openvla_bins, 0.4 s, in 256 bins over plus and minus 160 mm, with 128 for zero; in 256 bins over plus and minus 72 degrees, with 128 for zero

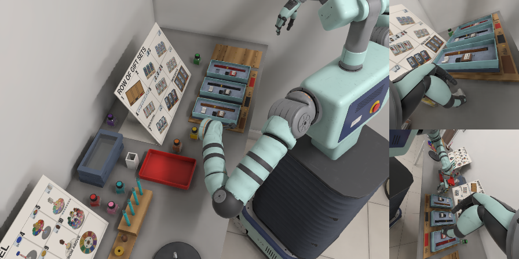R 333 -372 1309, 0 61 79, -83 44 -33, 23, tips 12 15 105, 13 64 106, 5 36 62. L 77 8 1399, 31 45 84, 44 71 -55, 18, tips 12 -18 104, 13 -60 105, 5 -37 62. Base. Camera 1142, 0 -61 -79

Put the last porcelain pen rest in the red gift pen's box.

128 128 128 128 128 128 72 128 128 128 128 128 128 128 128 128 127 134 135 128 128 128 57 128 128 128 128 128 128 128 128 128 128 128 128
